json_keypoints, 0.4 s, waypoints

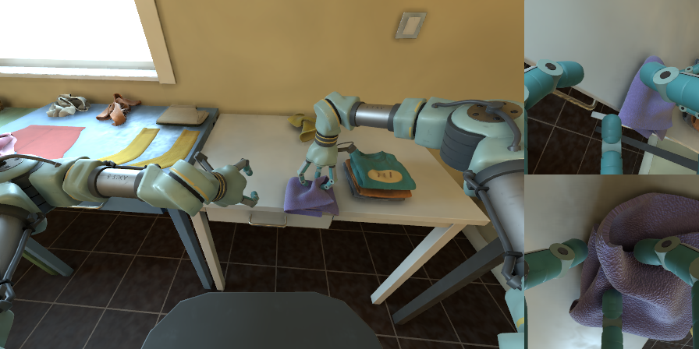R 606 -176 835, 0 0 -100, -94 34 0, 45, tips 0 -29 146, 25 14 146, -29 17 146. L 516 45 905, 69 -33 -64, 58 -28 77, 50, tips 0 33 146, 29 -16 147, -29 -17 147. Base. Head 0 41. Camera 111 0 1302, 75 0 -66, 0 -100 0
{"right": {"points": [606.4, -175.6, 955.5, 636.6, -186.8, 835.5, 575.7, -165.0, 835.5], "thumb": [0.0, -29.2, 146.5], "index": [24.6, 14.1, 146.4], "middle": [-28.7, 17.4, 146.2]}, "left": {"points": [433.6, 84.9, 982.4, 536.7, 35.2, 932.0, 496.0, 54.8, 878.3], "thumb": [0.0, 33.0, 146.4], "index": [28.7, -16.2, 146.9], "middle": [-28.8, -16.6, 146.7]}, "base": [0.0, 0.0, 0.000], "head": [-0.001, 0.719]}

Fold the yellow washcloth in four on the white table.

{"right": {"points": [600.7, -174.7, 957.0, 631.0, -185.9, 836.9, 570.0, -164.1, 837.0], "thumb": [0.0, -30.1, 146.4], "index": [26.0, 15.2, 146.4], "middle": [-26.8, 15.2, 146.3]}, "left": {"points": [433.5, 84.7, 982.5, 536.6, 35.1, 932.1, 496.0, 54.5, 878.5], "thumb": [0.0, 33.2, 147.0], "index": [28.9, -16.1, 146.8], "middle": [-29.0, -16.6, 146.6]}, "base": [-0.2, 0.0, 0.000], "head": [-0.001, 0.721]}
